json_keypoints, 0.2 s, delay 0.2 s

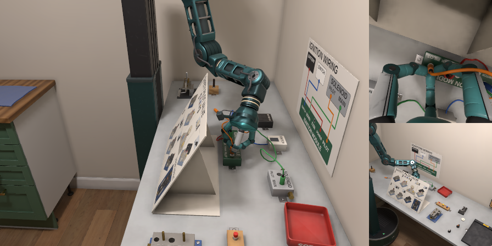R 248 -381 903, -26 -9 -96, 17 98 -14, 8, tips 0 -15 137, 14 8 138, -5 3 133. Base. Camera 162 -1221 1490, -8 86 -50, 100 8 -3
{"arm": {"points": [278.9, -369.7, 1018.6, 245.7, -394.1, 905.1, 250.5, -367.2, 901.3], "thumb": [0.0, -14.6, 137.2], "index": [13.8, 8.0, 137.7], "middle": [-5.0, 2.9, 133.1]}, "base": [0.0, 0.0, 0.000]}

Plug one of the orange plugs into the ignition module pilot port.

{"arm": {"points": [264.7, -373.5, 1018.4, 250.5, -388.5, 899.7, 253.9, -368.9, 898.5], "thumb": [0.0, -6.5, 132.0], "index": [3.5, 1.8, 130.5], "middle": [-2.9, 1.4, 131.5]}}
